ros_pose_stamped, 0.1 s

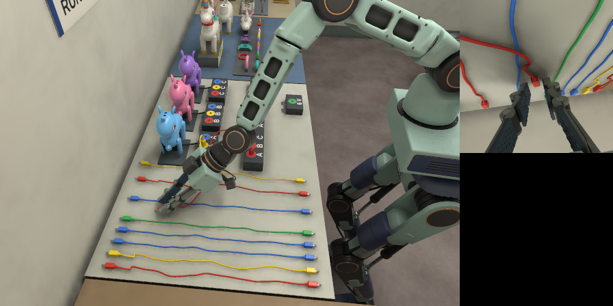R 685 299 31, 65 27 -71, -39 92 -1, 24. Base. Camera 419 800 749, 13 -70 -70, -98 -19 1
pose: {position: {x: 0.6849, y: 0.2993, z: 0.0306}, orientation: {x: -0.187, y: 0.905, z: 0.074, w: 0.375}}
gripper: {position: 0.0239}
base: {forward: 0.0000, left: 0.0000, turn_left: 0.000}

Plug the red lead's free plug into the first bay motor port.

pose: {position: {x: 0.6849, y: 0.2995, z: 0.0228}, orientation: {x: -0.187, y: 0.905, z: 0.075, w: 0.375}}
base: {forward: -0.0001, left: 0.0000, turn_left: 0.000}
